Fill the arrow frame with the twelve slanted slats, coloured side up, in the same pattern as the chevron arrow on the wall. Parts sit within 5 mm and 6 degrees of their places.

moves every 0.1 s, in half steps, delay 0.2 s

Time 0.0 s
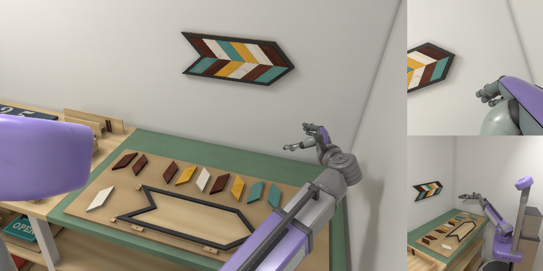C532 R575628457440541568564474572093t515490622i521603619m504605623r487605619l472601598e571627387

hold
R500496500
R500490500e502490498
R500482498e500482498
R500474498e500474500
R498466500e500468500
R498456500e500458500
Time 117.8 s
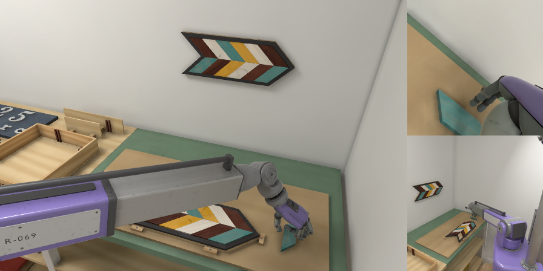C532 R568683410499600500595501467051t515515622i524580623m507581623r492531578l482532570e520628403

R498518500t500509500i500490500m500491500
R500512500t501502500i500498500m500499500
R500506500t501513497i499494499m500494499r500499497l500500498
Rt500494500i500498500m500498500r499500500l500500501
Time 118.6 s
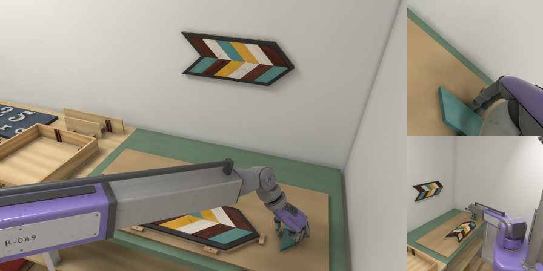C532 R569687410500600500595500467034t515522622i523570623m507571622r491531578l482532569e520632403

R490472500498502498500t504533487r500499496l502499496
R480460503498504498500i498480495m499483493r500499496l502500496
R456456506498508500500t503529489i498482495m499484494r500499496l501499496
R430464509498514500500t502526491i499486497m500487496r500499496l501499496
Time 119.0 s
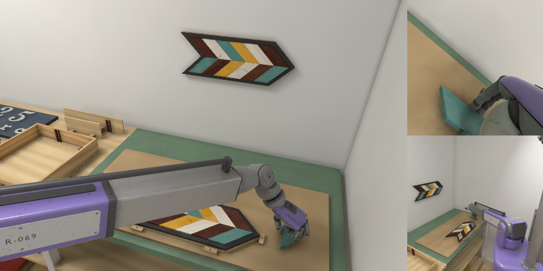C532 R566682411501600499594499466032t515524621i523570623m506570622r492530573l484531564e518628404

R399478514496520498500t501522493i499488498m500490497r500499496l501499496
R379490520496524498500t501520494i499490498m500491497r500499496
R363498523494526500500t501517495i499490498m500492497r500499496
R359500523494528500500t501515496i499491498m500493498r500499496l500501499
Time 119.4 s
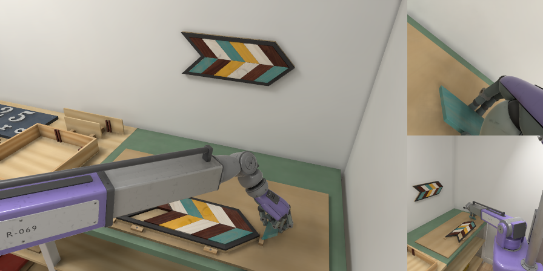C532 R549678413502600497589497455032t515523622i523570623m506571622r492529569l484530559e501624409

R355500523494528500500t501514497r500500496
R355500523494530500500t501517495i499490498m500492497l500501499
R355500523494530502500t502520494i499489498m500491497r500500497
R355500523494530502500t502522494m499490497
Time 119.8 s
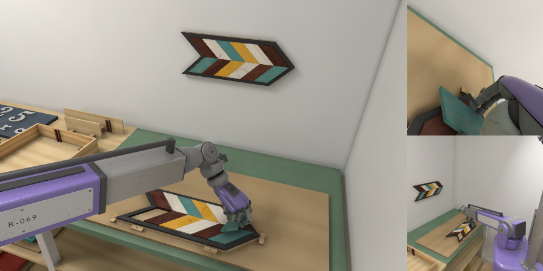C532 R521678418502600493579494439033t514522622i523570623m506570622r492528566l484531557e478625418

R355500523494528502500t503523493i499488498r500500497
R357500523494528504500
R357500523494530504500
R359500523494530504500t502521494
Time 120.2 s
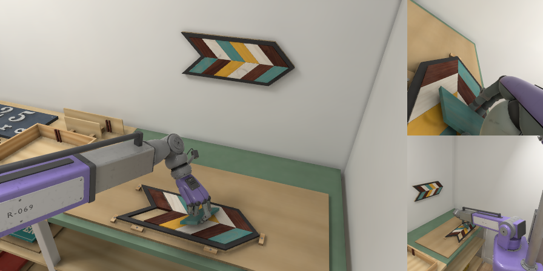C532 R492678422501599489565492425033t514523622i524570623m506570622r492528564l483531557e456625426

R369500521494526504500t502520494i499489498
R383500518494524504500t502519495m500491498
R409500513496520504500t502518495i499490498
R436500510498514504500t502517495m500492497
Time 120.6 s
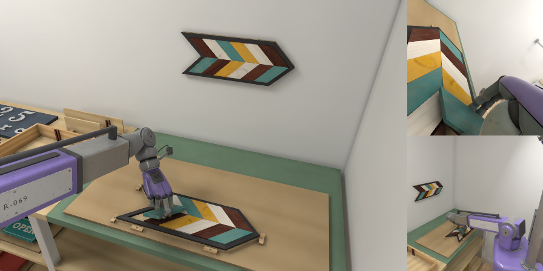C532 R463678426497599485549488413033t514523622i524570623m506570623r492528564l483531557e438626434

R464500507498508502500i499491498
R482500503500504502500t502516496m500493497
hold
Rt502519495i499490498m500492498
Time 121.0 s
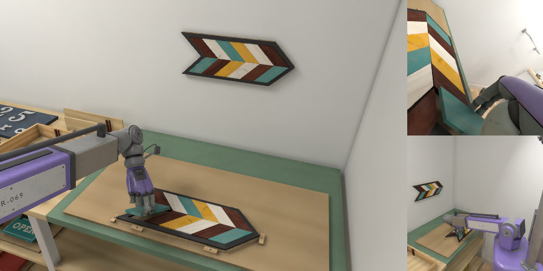C532 R456679428496599485544488411033t515523622i524570623m506570622r492528564l483531557e432626436

Rt502520494m499491497
Rt502521494i499489498
hold
hold
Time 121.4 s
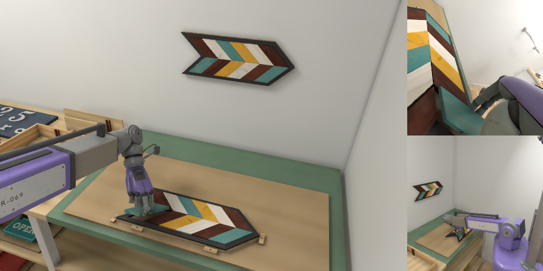C532 R456679428495599485544489411033t515523622i524570623m506570622r492528564l483531557e432626436

Rt502520494
R502500498
hold
hold
hold
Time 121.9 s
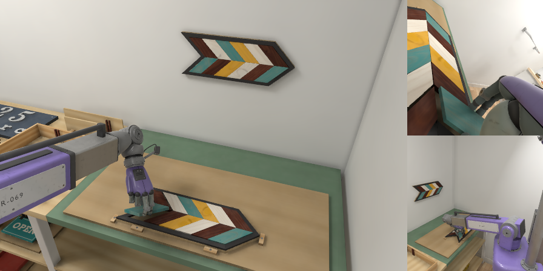C532 R456679428495599485544489411033t515523622i524570623m506570622r492528564l483531557e432626436

R502502498500502498500
R502504498
R504508498
R506508498500502500500
R504508498
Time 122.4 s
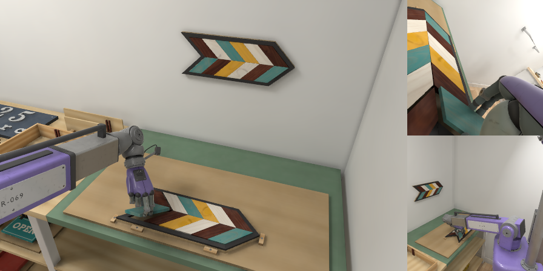C532 R457680428496599485543488411033t515523622i524570623m506570622r492528564l483531557e433627436

R502506498
hold
hold
hold
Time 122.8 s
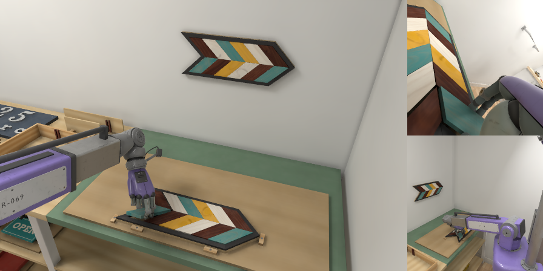C532 R457681427496599485543488410033t515523622i524570623m506570622r492528564l483531557e434629436

R498500498t501510498i499495499m500496499r500500499
Rt501500500i500499500m500499500r500499500l501500500
R500498500t500499500i500501500m500501500r499500500l500500499
R500496500r500500499l499500500
R500494500502500500500t500500499i500501500m500501500l500500501
R496494496t500499500i500501500m500501500l500500501
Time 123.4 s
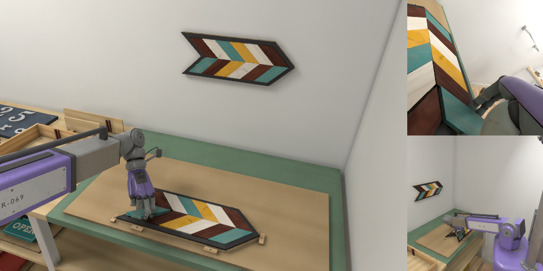C532 R457681427496599485543488410036t515520622i524571623m506572622r492528564l483531556e434628436

R488496492506500500500t500496500i500505500m500505500r500500501l501500501
R477498485512498498500t500494500i500508500m500508500r500500504l500499505
R461498477520498499500t500495500m500506500r499502509l500500509
R451498472524498499500t500498500r499502507l500500506
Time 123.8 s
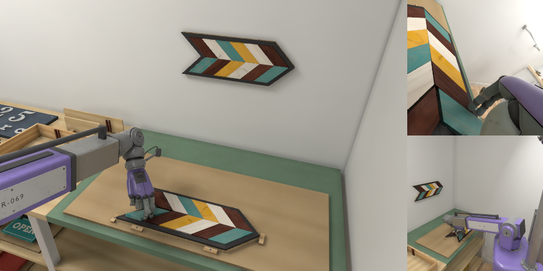C532 R455681426496599489543492410045t515517622i524576623m506576622r493528566l483530558e431627433

R453498476524500499500r499501505l500502508
R462498487518500501500r500501503
R474500501510500500500m500501500r500501503l500501505
R486500513r500501503
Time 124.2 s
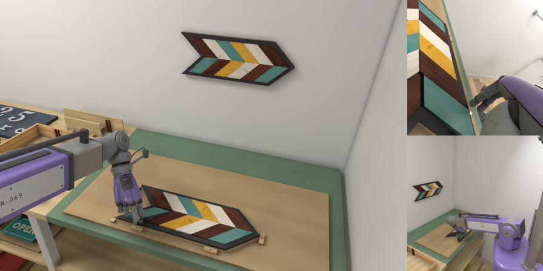C532 R447681423497600503544504410050t515515622i524580623m506579622r492530574l483531566e422623421

R493500516l500501502
R500500512l500501502
R508502510
R514502510
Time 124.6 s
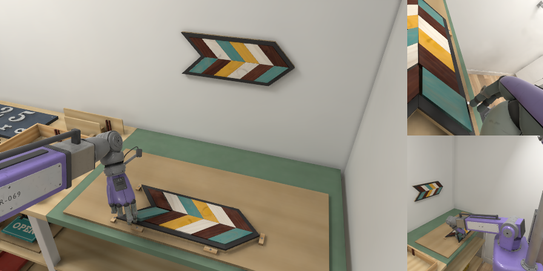C532 R444681425497600506544507410050t515515622i524580623m506580622r492531578l482532569e420623423

R514502510
R510500506
R504500504
hold
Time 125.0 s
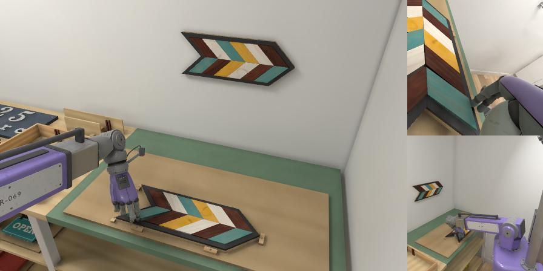C532 R446681427497600506544507410051t515515622i524580623m506580622r492531578l482532570e423624425

R496498496
R494496494
R496486494498500498500
R498478498494500498500
